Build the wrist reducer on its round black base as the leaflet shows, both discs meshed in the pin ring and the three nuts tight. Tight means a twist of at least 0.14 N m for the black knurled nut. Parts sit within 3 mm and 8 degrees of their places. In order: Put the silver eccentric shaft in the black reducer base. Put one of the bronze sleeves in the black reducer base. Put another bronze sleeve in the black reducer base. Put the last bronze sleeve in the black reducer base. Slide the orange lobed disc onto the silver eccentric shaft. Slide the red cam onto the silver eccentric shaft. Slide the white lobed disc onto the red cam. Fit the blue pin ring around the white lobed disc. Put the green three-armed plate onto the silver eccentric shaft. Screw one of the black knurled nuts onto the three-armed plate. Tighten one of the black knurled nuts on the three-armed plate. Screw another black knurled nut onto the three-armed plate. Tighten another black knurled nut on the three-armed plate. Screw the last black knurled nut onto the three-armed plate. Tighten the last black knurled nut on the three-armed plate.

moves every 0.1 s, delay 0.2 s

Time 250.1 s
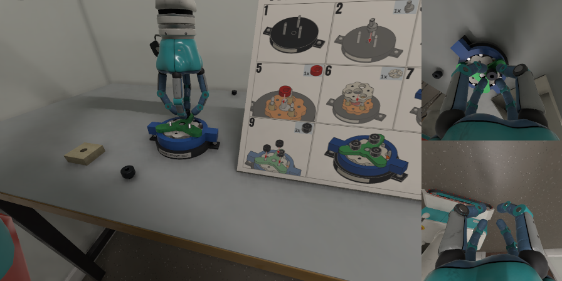C534 R555643124500600500412500452030t500478623i521500623m500522623r479500623e588526132 L487533326501600501495499600026t500520623i520500623m500480623r480500623e415475335 E534534

L499500500500442500500
L500501499500446500500
L500500499501467500500
L500499500501488500500
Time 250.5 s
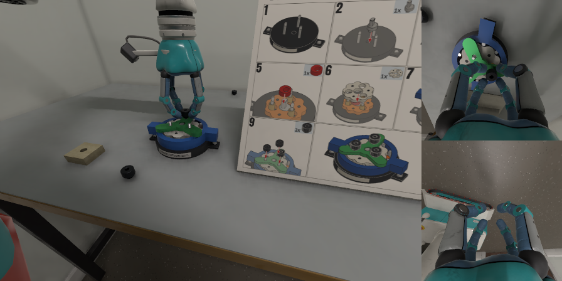C534 R555643124500600500412500452030t500478623i521500623m500522623r479500623e588526132 L487533326501600500420500560026t500520623i520500623m500480623r480500623e414477334 E534534

hold
hold
Lt500495500i496500500m500505500r505500500
Lm500506500
Lt500494500i495500500m500506500r506500500
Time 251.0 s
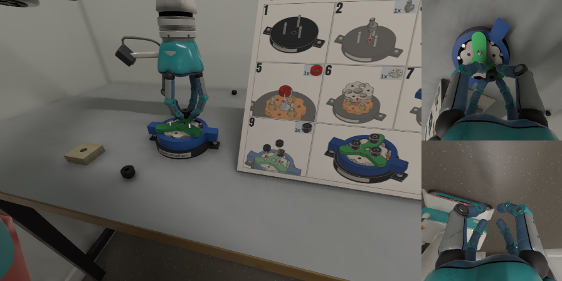C534 R555643124500600500412500452030t500478623i521500623m500522623r479500623e588526132 L487533326501600501410500543026t500520623i520500623m500480623r480500623e415477334 E534534

Lt500494500i495500500m500506500r506500500
Lt500500499i495500500m500502499r506500499
Lt500496497i496500498m500506497r505500497
Lt500491495i490500494m500513493r511500493
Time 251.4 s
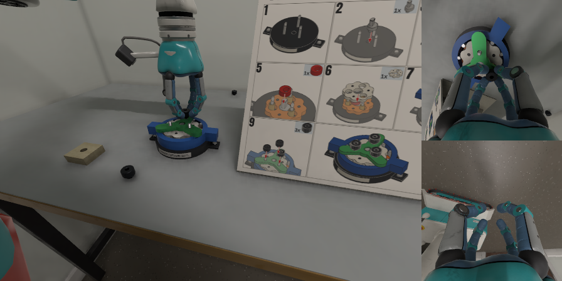C534 R555643124500600500412500452030t500478623i521500623m500522623r479500623e588526132 L487533326501600501410500543017t500515624i516500623m500485624r485500624e415477334 E534534

Lt500486493i483500490m500518490r517500490
L500499500500504500500t500486493i483500490m500519489r518500489
L500498500500525500500r518500490
L500498500500547500500
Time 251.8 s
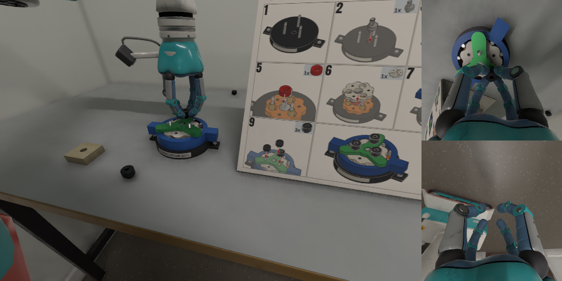C534 R555643124500600500412500452030t500478623i521500623m500522623r479500623e588526132 L487534326501600501410500544014t500514623i514500623m500486623r487500623e415477334 E534534

L500498500500556500500e500495500
L500498500500559500500
L500499500500559500500
L500498500500559500500
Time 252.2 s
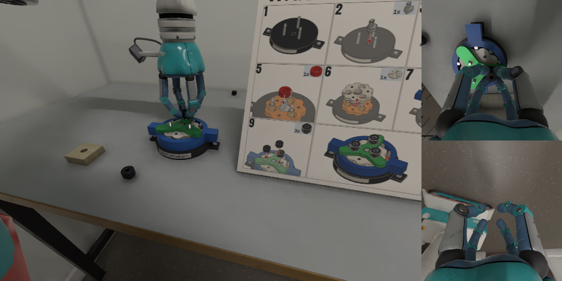C534 R555643124500600500412500452030t500478623i521500623m500522623r479500623e588526132 L487534326501600501459500591014t500514623i514500623m500486623r487500623e415477334 E534534

L500498500500559500500
L500498500500559500500
L500498500500560500500e499493501
L500498500500559500500
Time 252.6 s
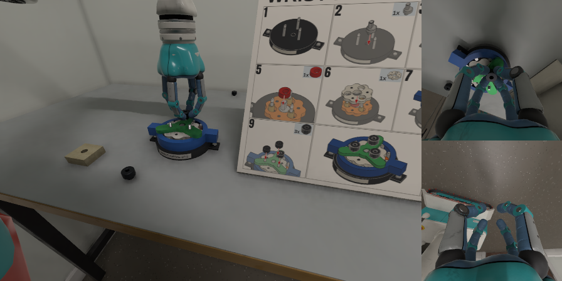C534 R555644124500600500412500452030t500478623i521500623m500522623r479500623e588526132 L487534326501600500546499589014t500514623i514500622m500486623r487500623e415476334 E534534

L500498500500558500500
L500498500500558500500
L500498500500559500500
L500499500500559500500
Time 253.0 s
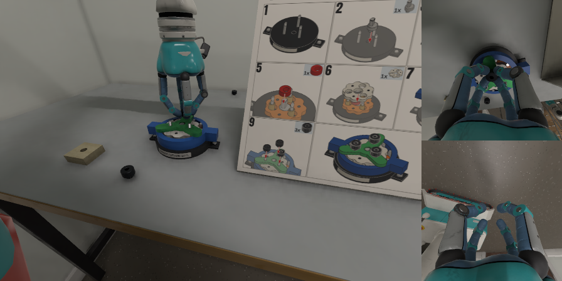C534 R555643124500600500412500452030t500478623i521500623m500522623r479500623e588526132 L487534326501600500598499520014t500513623i514500622m500486623r487500623e415474335 E534534

L500498500500558500500e501496500
L500498500500558500500
L500499500500559500500
L500498500500559500500
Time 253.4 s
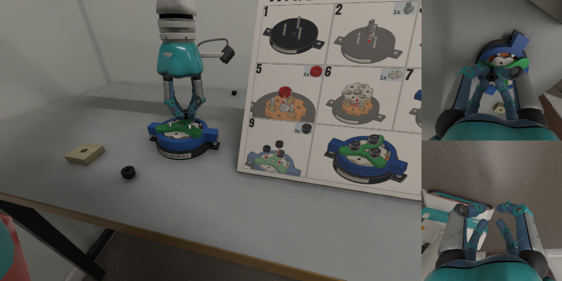C534 R555643124500600500412500452030t500478623i521500623m500522623r479500623e588526132 L487534326501600501576500436014t500514623i514500622m500486623r487500623e415474335 E534534

L500498500500559500500
L500498500500559500500e502496500
L500498500500559500500
L500499500500559500500
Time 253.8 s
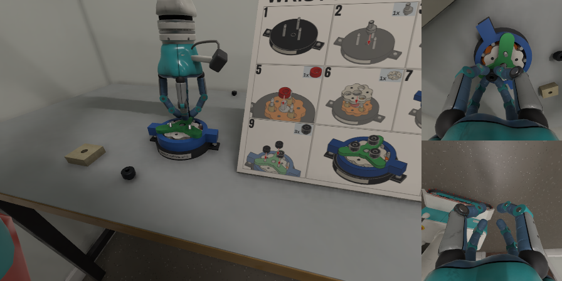C534 R555644124500600500412500452030t500478623i521500623m500522623r479500623e588526132 L487534326501600501497501400014t500514623i514500622m500486623r487500623e415473335 E534534

L500498500500559500500
L500498500500559500500
L500499500500559500500
L500498500500555500500e502496500
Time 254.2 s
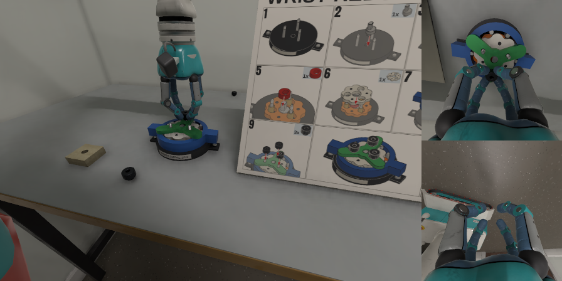C534 R555644124500600500412500452030t500478623i521500623m500522623r479500623e588526132 L487535326501600501421501439014t500514623i514500622m500486623r487500623e415472335 E534534

Re502501499 L500498500500534501500
L500498499500512500500
L500498499
hold
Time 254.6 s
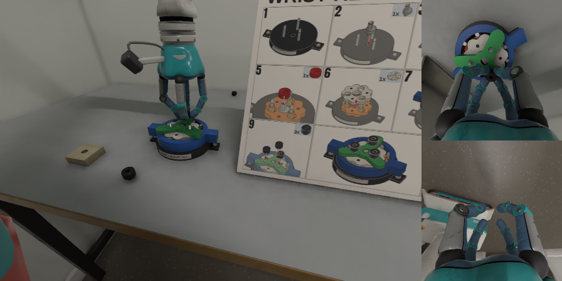C534 R555643124500600500412500452030t500478623i521500623m500522623r479500623e588526132 L487534326501600501400501499014t500514623i514500622m500486623r487500623e415471335 E534534

hold
hold
L500498500500494500500t500494497i491500496m500510496r509500496
L500498500500486500500t500499500i499500500m500501500r501500500e502498500
L500497499500468500500t500501500i501500500m500499500r499500500
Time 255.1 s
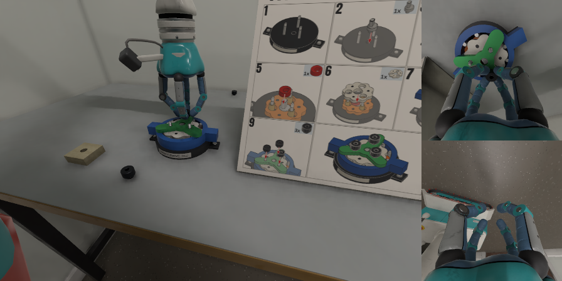C534 R555643124500600500412500452030t500478623i521500623m500522623r479500623e588526132 L487534326501600501400501499014t500514623i514500622m500486623r487500623e415471335 E534534

L500497499500451500500t500502499i502500499m500498499r497500499
L500497500500444500500t500503499i503500499m500497499r497500499
L500497500500443500500t500504499i505500500m500495499r495500499
L500498500500442500500t500503500m500496500r496500500e501500500
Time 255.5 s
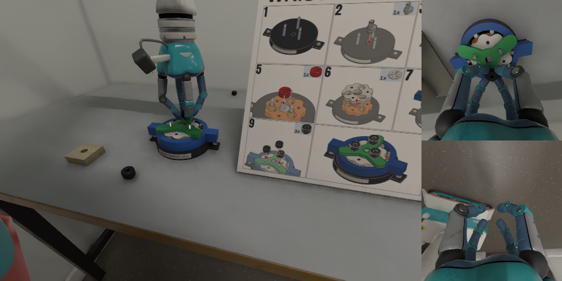C534 R555643124500600500412500452030t500478623i521500623m500522623r479500623e588526132 L487534326501600501411501454018t500516624i516500623m500484624r484500623e415471335 E534534

L499499500500442500500i502500500
L500499499500442500500i501500500
L500499499500442500500
L500499500500443500500
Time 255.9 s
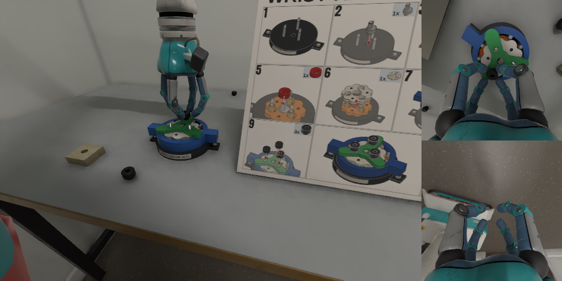C534 R555644124500600500412500452030t500478623i521500623m500522623r479500623e588526132 L487534327501600501478501402026t500520623i520500623m500480623r480500623e415472335 E534534

L499499500500443500500e499499500
L499499500501442500500
L500498500501441500500
L500498499500442500500
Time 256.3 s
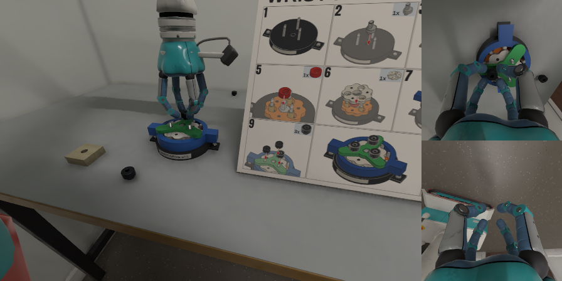C534 R555643124500600500412500452030t500478623i521500623m500522623r479500623e588526132 L487533326501600500561500421026t500520623i520500623m500480623r480500623e415472335 E534534

L500499499500442500500
L500499500500443499500
L500499500500442499500
L499499500500442500500
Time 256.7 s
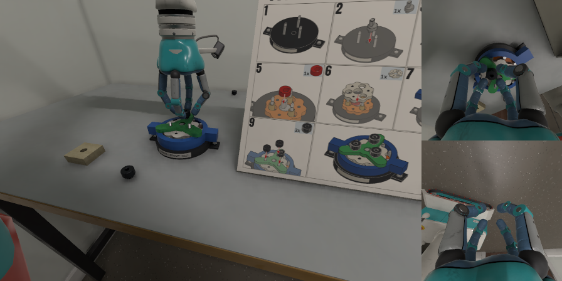C534 R555643124500600500412500452030t500478623i521500623m500522623r479500623e588526132 L487533326500600501600500497026t500520623i520500623m500480623r480500623e415473335 E534534

L500499500500442500500e501500500
L500499500500442500500
L500499500500442500500
L500499499500442500500
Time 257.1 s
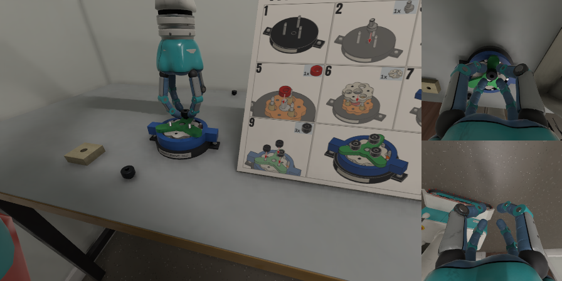C534 R555643124500600500412500452030t500478623i521500623m500522623r479500623e588526132 L487533326501600501566499575026t500520623i520500623m500480623r480500623e414474335 E534534

L500500499500442500500
L500500500500442500500
L500500500500442500500e501502500
L500501500500442500500
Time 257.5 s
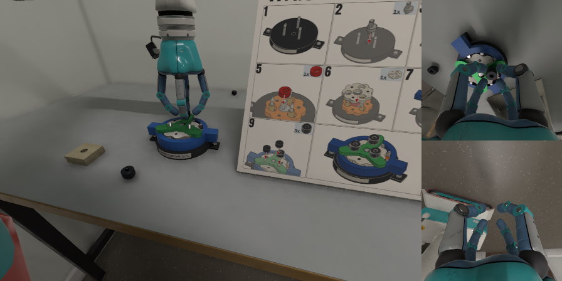C534 R555643124500600500412500452030t500478623i521500623m500522623r479500623e588526132 L487533326501600501484499599026t500520623i520500623m500480623r480500623e414476334 E534534

L500500500500446500500
L499500500500467500500
L499500499500489500500
L500499499
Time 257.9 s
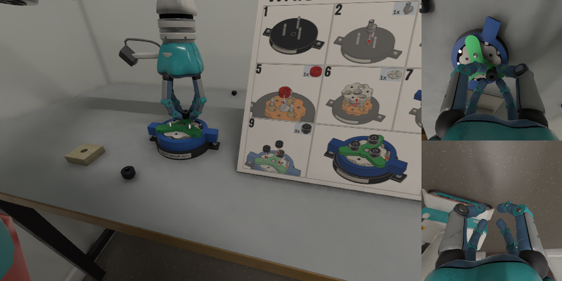C534 R555643124500600500412500452030t500478623i521500623m500522623r479500623e588526132 L487534327501600501415500552026t500520623i520500623m500480623r480500623e414477334 E534534

L500498500500500500500
Lt500496500i497500500m500503500r503500500
Lm500504500r504500500
Lt500496500i496500500m500504500r504500500
Lt500496500i496500500m500505500r505500500
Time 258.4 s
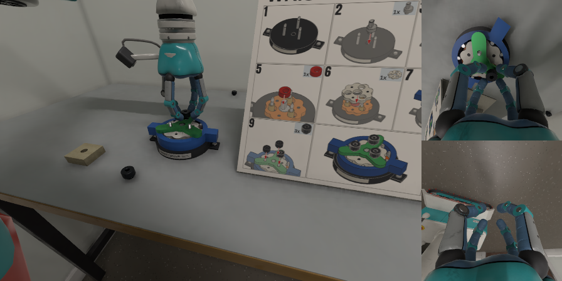C534 R555643124500600500412500452030t500478623i521500623m500522623r479500623e588526132 L487534326501600501410501543025t500519623i520500623m500480623r480500623e414477334 E534534

Lt500496500i496500500m500505500r505500500
Lt500501500i496500500m500503500r505500500
Lt500498499i498500499m500503498r503500499
Lt500492496i491500496m500510495r509500495
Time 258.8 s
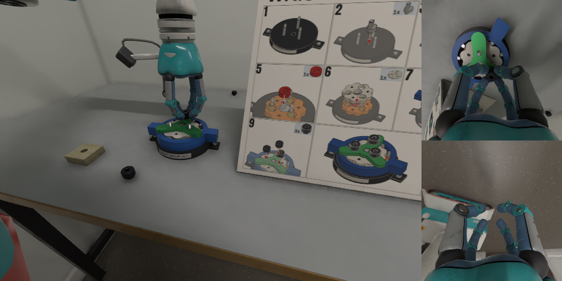C534 R555643124500600500412500452030t500478623i521500623m500522623r479500623e588526132 L487534326501600501410501543017t500515623i516500623m500485624r485500623e414477334 E534534

Lt500487494i485500492m500516491r515500491
Lt500487493i483500490m500518490r517500490
L500499499500504500500
L500499499500525500500i484500491
L500499499500547500500
L500499500500557500500e501496500
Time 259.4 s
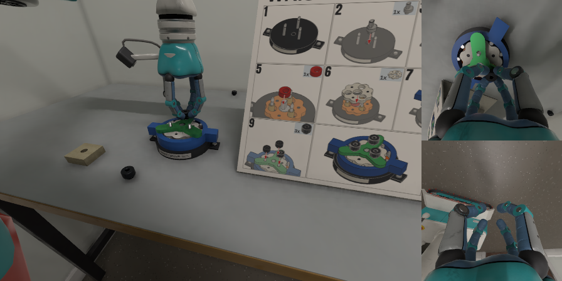C534 R555643124500600500412500452030t500478623i521500623m500522623r479500623e588526132 L487534326501600501413500550014t500513623i514500622m500486623r487500623e414477334 E534534

L500499500500558500500
L500499500500558500500
L500499500500559500500
L500499500500560500500
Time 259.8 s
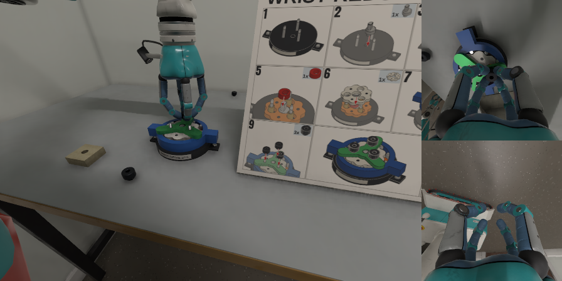C534 R555644124500600500412500452030t500478623i521500623m500522623r479500623e588526132 L487535326501600501480500598014t500513623i514500622m500486623r487500623e414477334 E534534

L500499500500559500500e501494501
L500499500500559500500
L500498500500559500500
L500499500500558500500
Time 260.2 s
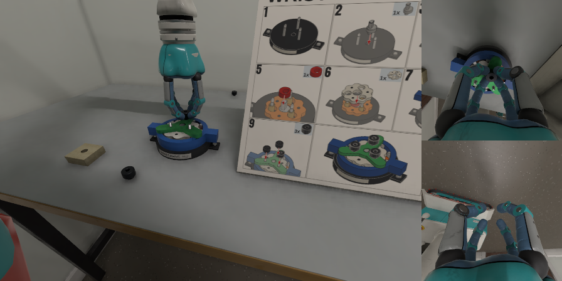C534 R555643124500600500412500452030t500478623i521500623m500522623r479500623e588526132 L487534326501600500565499576014t500513623i514500622m500486623r487500623e415474335 E534534

L500499500500558500500
L500499500500559500500
L500499500500559500500
L500499500500559500500e501496500
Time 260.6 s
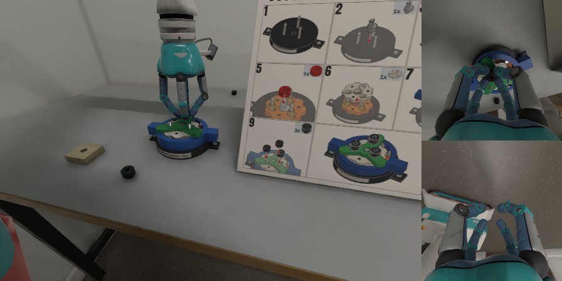C534 R555643124500600500412500452030t500478623i521500623m500522623r479500623e588526132 L487534326501600500600499498014t500513623i514500622m500486623r487500623e415474335 E534534

L500499500500559500500
L500499500500559500500
L500499500500559500500
L500499500500559500500
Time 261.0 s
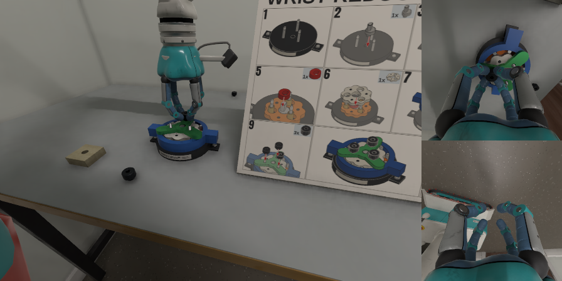C534 R555644124500600500412500452030t500478623i521500623m500522623r479500623e588526132 L487535326501600501560500420014t500513623i514500622m500486623r487500623e415473335 E534534

L500498500500559500500
L500499500500559500500e501496500
Re502502500 L500499500500559500500
L500499500500559500500
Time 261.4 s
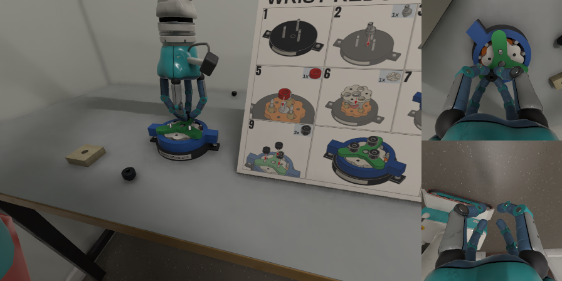C534 R555644124500600500412500452030t500478623i521500623m500522623r479500623e587526132 L487535326501600501475501403014t500513623i514500622m500486623r487500623e415473335 E534534

L500498500500560500500e501497500
L500499500500559500500
L500499500500555501500
L500499500500533501500
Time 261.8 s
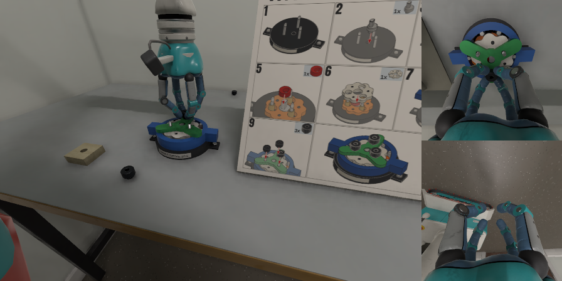C534 R555643124500600500412500452030t500478623i521500623m500522623r479500623e588526132 L487534326501600501409502459014t500513623i514500622m500486623r487500623e415471335 E534534

L500499500500512500500
hold
hold
L500498500500494500500t500491496i488500494m500513493r513500493
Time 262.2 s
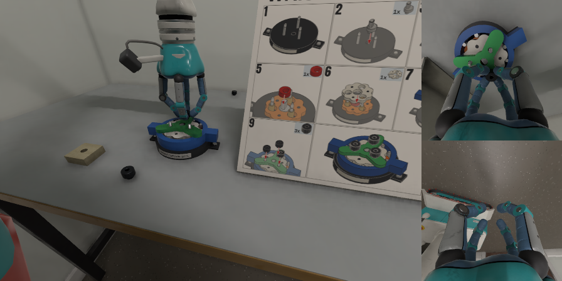C534 R555643124500600500412500452030t500478623i521500623m500522623r479500623e588526132 L487534326501600501400501500014t500513623i514500622m500486623r487500623e415470335 E534534

L500498500500486500500t500497499i496500498m500505498r504500498
L500498500500468500500t500501500i501500500m500499500r499500500
L500497499500451500500t500502500i502500500m500498500r498500500e502499500
L500497500500443500500t500503500i503500500m500497500r497500500
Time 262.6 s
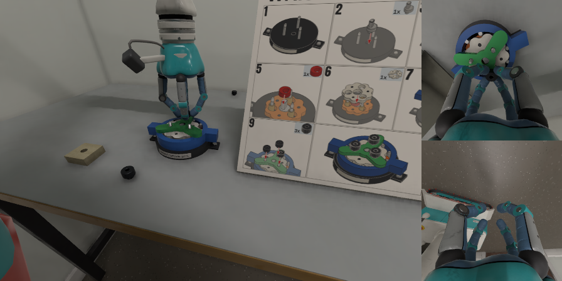C534 R555643124500600500412500452030t500478623i521500623m500522623r479500623e588526132 L487534326501600501401501483015t500514623i515500623m500485623r486500623e415470335 E534534

L500497500500442500500t500503500i503500500m500497500r497500500
L500498499500443500500t500502499i503500500m500497500
L500498499500442499500t500502500i501500500r497500500
L500499500500442499500i501500500m500498500e498499500
